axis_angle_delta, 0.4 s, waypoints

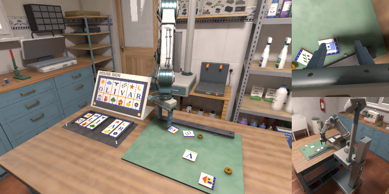R 505 180 76, 0 0 -100, -42 -91 0, 57. Base. Camera 1156 413 531, -80 -42 -43, -45 89 -3

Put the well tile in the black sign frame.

position: -1.1 4.0 -2.1; rotation: 0.00 0.00 1.00 5.3
base: 0.0 0.0 0.0
